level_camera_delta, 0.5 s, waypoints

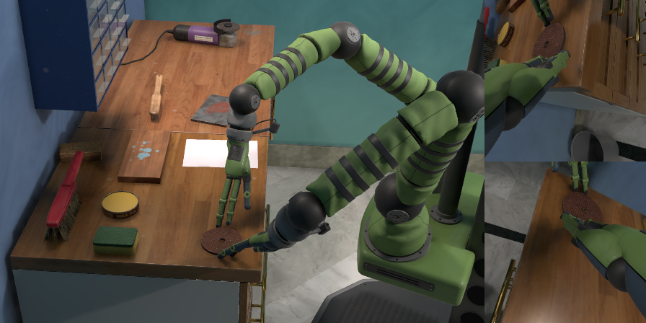R 19 1032 1465, 7 98 20, -32 21 -92, 29, tips 63 122 85, 27 163 112, 3 169 123. L 56 1045 1130, -17 94 -29, 59 -14 -80, 31, tips 63 -122 85, 27 -162 112, 3 -173 120. Camera 1921, 1 54 84, 100 -2 0

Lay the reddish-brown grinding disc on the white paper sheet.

R501483497501499499504t500500500i500500500m505508491 L501483500499501499502t500500500i500500500m503497495
